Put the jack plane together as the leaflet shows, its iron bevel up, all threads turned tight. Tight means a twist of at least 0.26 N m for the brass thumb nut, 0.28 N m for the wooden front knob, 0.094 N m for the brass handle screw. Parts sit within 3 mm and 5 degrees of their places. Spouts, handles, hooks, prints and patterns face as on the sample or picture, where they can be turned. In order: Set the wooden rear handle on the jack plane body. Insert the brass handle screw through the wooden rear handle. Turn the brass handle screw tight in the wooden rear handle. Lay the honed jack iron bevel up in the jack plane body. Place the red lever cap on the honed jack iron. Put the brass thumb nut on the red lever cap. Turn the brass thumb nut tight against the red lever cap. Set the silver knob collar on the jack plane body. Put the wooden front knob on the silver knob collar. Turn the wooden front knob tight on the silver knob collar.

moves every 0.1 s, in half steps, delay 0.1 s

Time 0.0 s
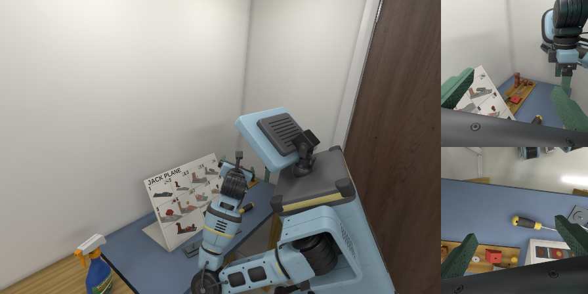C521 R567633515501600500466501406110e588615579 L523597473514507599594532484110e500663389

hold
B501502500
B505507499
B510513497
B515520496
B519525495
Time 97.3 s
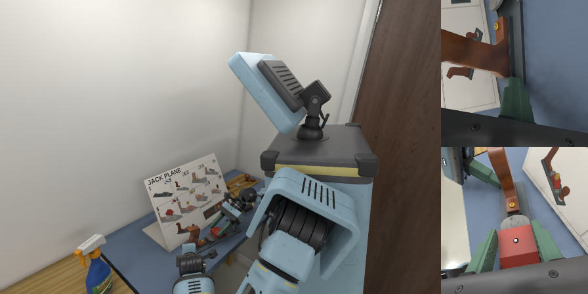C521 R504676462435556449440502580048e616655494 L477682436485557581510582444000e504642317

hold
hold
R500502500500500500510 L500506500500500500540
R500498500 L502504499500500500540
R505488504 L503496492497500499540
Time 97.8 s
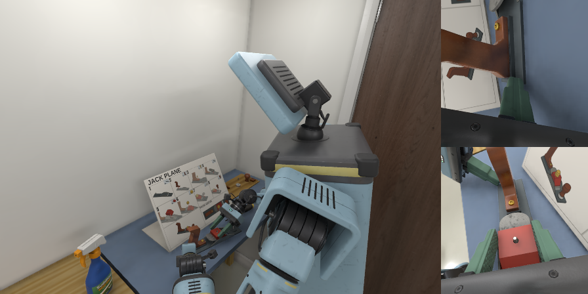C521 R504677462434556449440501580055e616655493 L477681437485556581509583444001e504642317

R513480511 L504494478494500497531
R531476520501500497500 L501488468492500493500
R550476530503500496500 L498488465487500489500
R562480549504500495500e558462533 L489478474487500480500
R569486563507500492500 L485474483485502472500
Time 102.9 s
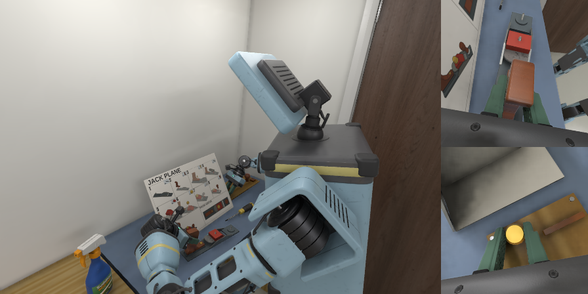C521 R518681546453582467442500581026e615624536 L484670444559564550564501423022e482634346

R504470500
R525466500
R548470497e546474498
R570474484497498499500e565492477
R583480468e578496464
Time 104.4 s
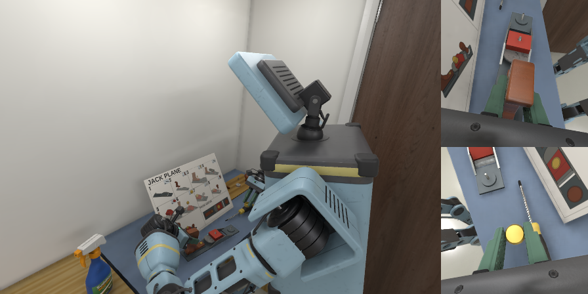C521 R542667502456583466438500579026e643620521 L484670444559564550564500424022e482634346

R452494412500496500500e433556506
R446496413500496500500e419564500
R440498419e409576482
R435498423498496501500e403580465
R430500430500496500500e398572456
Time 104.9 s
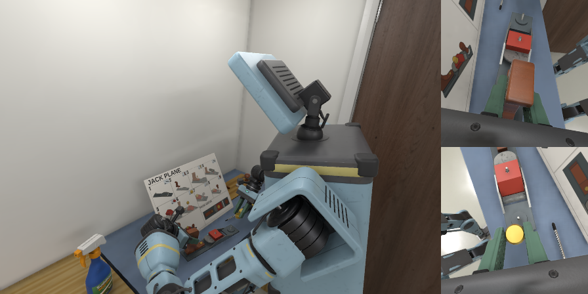C521 R528667478457583465437500578026e624637520 L484670444559564550564500423022e482634346

R427504437
R428508447500498500500
R434512460 L500496500
R453514475500498500500
R471514488
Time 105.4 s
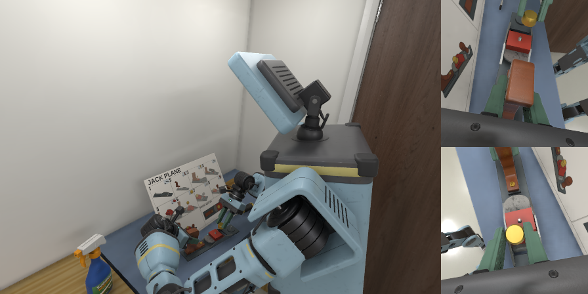C521 R508669463458583464435500576026e598652509 L484670444559564550564500424022e482634346

R487508496
hold
hold
R503500501
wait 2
R501508502
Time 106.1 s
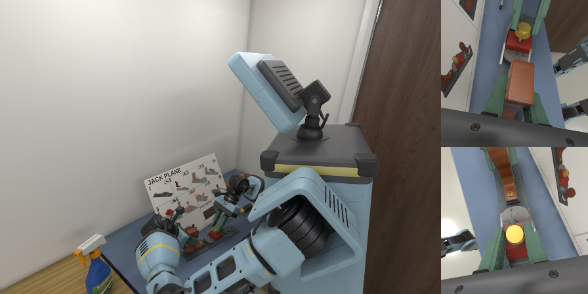C521 R504671461458583464435500576026e594653507 L484670444558564550564500424022e482634346

R500514504497500499500
R501514502
R500512500
R500512500
R503510501
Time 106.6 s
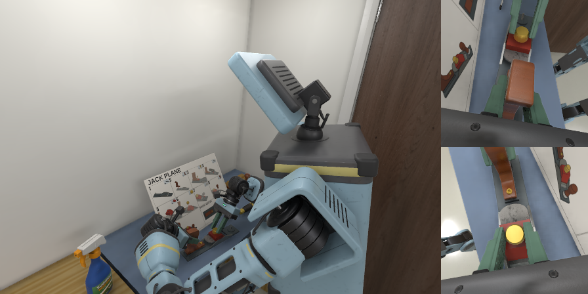C521 R504673462458583463435501576026e595653507 L484670444558564550564500424022e482634346

R503506501
hold
hold
R503504501500500500510
R503502501502500499507
R500498500504500495500
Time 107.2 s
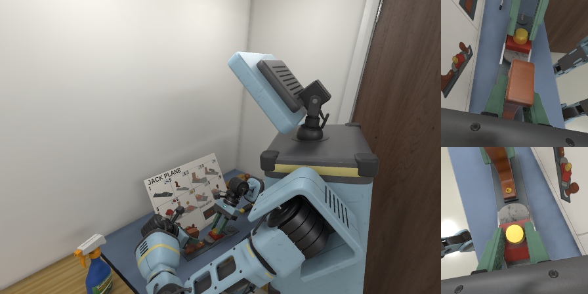C521 R504675462458583463435501576036e596653507 L484670445558564550565500424022e482634346

R499496498510500488500
R502500499516500483500
R500500500518500479500
R502500499519500476500e434492503
R503502501521498476500e430484512
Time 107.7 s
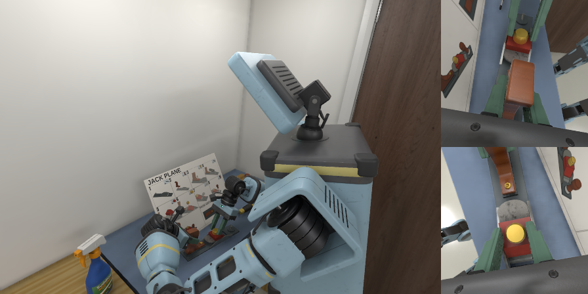C521 R505675462468591472435501576033e587653506 L484670445558564550564501424022e482634346

R501502502521498476500e429478515
R501502502521500476500e430476512
R503502501521500476500e432474508
R503504501519500476500e437476505
R503502501515500481500e452480503
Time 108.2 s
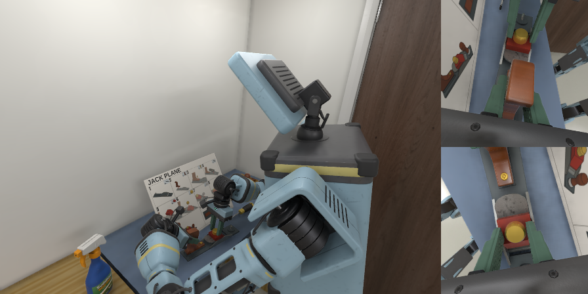C521 R505675462491599491435501576033e568647509 L484670445558564550564500424022e482634346

R503502501511500487500
R501498502506500495500
hold
R500500500
hold
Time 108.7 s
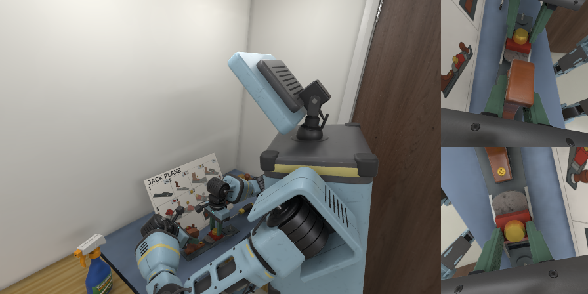C521 R505675462501600500435501576033e560644509 L484670445558564550565500424022e482634346

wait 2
R500502500500500500497e494490510
R500504500500506500500e493486517
R502502499500540500497e489480522
R502500499500578500500e485472528
R502500499500594500497e483470529
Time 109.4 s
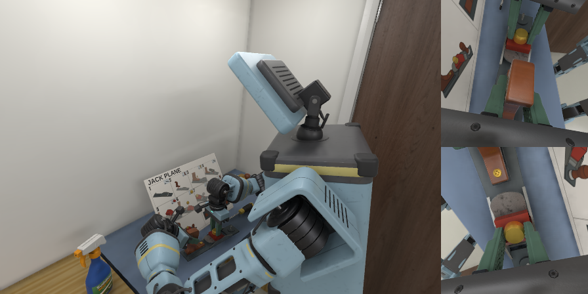C521 R505676462501600501445500584027e559642512 L484670445558564550565500424022e482634346

R502500499499596498500e486476521
R502500499499598498500e494488510
R502500499500598500500e498498501
R500500500500598500500e500502500
R500500500500596500500e501502497
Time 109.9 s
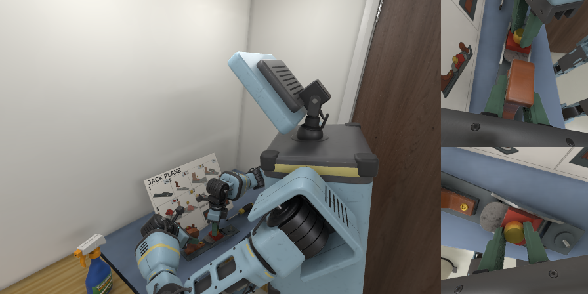C521 R505676462501600500533500594027e556637516 L484670445558564550564500424022e482634346

R500500500502596499500e499500498
R500500500502598499500e497496504
R500502500500598500500e502502499
R500502500500596500500e502502499
R500500500502598499500
